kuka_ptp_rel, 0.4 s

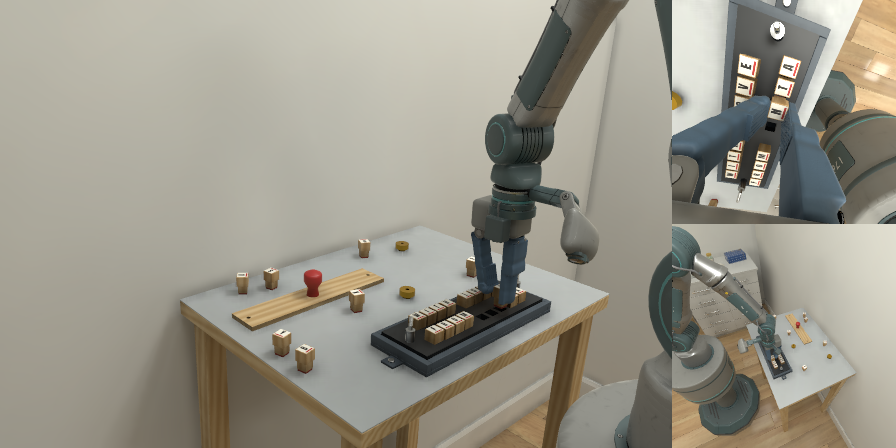R joints 32 20 128 -1 33 -114, 372 -218 56, -3 1 -100, -99 12 3, 19. Torso joints 109. Camera -35 643 494, 63 -70 -34, -74 -67 2

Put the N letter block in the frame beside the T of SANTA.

PTP_REL {A1 0.00, A2 0.75, A3 0.17, A4 -0.02, A5 -0.92, A6 0.03}
GRIP(0.0)
